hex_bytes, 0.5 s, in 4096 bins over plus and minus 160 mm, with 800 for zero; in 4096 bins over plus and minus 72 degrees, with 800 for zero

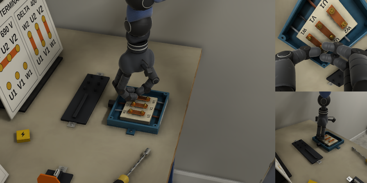R 9 887 1153, -1 100 4, -92 0 -40, 0, tips 0 -12 159, 15 10 160, -15 8 159. Base. Camera 1718, 1 60 80, 100 -2 0

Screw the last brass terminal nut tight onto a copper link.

8157B0803846800D8FFFF800800800800800800800800800800800800
